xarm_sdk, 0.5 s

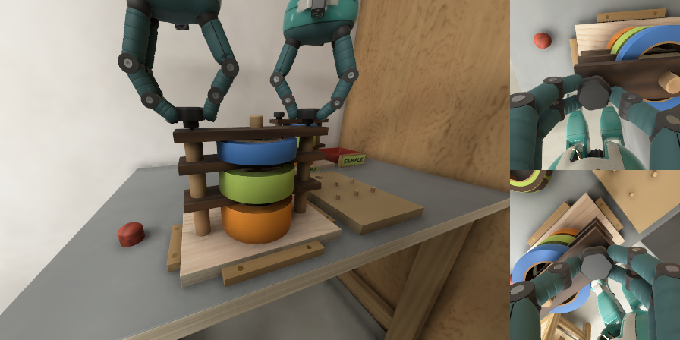R 402 -225 1013, 2 0 -100, -68 -74 -1, 25, tips 0 -22 146, 12 20 146, -12 20 146. L 414 -58 1013, 0 -3 -100, -19 -98 3, 25, tips 0 22 145, 12 -20 147, -12 -20 146. Base. Head -25 18. Camera 188 -39 1007, 86 -39 -32, -42 -91 0
right.set_servo_cartesian([402.2, -225.4, 1012.7, -179.2, -0.5, -42.5])
right.set_gripper_position(166)
right.move_thumb(0.0, -21.6, 145.5)
right.move_index(11.5, 20.1, 146.3)
right.move_middle(-11.5, 20.1, 146.1)
left.set_servo_cartesian([413.8, -57.7, 1013.0, 178.5, -0.4, -11.2])
left.set_gripper_position(165)
left.move_thumb(0.0, 21.8, 145.4)
left.move_index(11.5, -19.9, 146.6)
left.move_middle(-11.5, -19.6, 146.1)
base.move(0.0, 0.0, 0.0)
head.move(-24.5, 18.5)

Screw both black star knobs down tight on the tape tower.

right.set_servo_cartesian([403.1, -227.0, 1012.8, -179.1, 0.5, -109.7])
right.set_gripper_position(67)
right.move_thumb(0.0, -4.5, 139.4)
right.move_index(11.5, 9.4, 142.6)
right.move_middle(-11.5, 10.1, 143.1)
left.set_servo_cartesian([412.9, -57.3, 1013.0, 180.1, -1.5, -78.5])
left.set_gripper_position(68)
left.move_thumb(0.0, 8.2, 140.4)
left.move_index(11.5, -10.4, 143.5)
left.move_middle(-11.5, -11.8, 143.6)
